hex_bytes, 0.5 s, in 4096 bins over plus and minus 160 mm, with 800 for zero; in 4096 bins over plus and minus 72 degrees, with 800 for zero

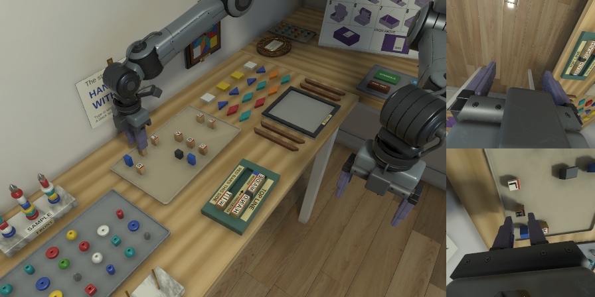R -247 663 682, 0 100 0, 81 0 -59, 30. L 266 509 361, 0 100 0, -80 0 60, 94. Base. Camera 725, 0 71 70, 100 1 0

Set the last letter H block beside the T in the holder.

7FF80190C800800800AED800800800800800800000800800800
